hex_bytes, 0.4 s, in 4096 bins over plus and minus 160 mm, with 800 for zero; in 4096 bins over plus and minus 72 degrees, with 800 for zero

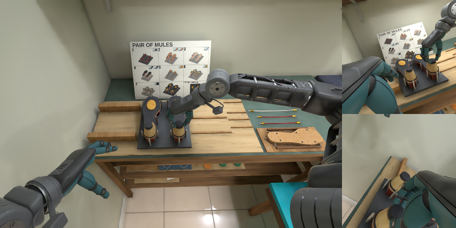R 33 502 369, -3 100 -1, -100 -3 4, 26, tips 14 26 124, 24 65 125, 6 67 126, -10 42 56. L -166 415 151, 37 91 18, 2 18 -98, 96, tips 15 12 123, 21 -106 124, 4 -106 125, -13 -107 122. Head -46 50. Camera 1522, 0 77 64, 100 0 0

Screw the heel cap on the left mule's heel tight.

80C80980F7F87DDBAFE2D8008008008008008008008008008008008007FF800800800800800000800800800800800800800800800800800800800800
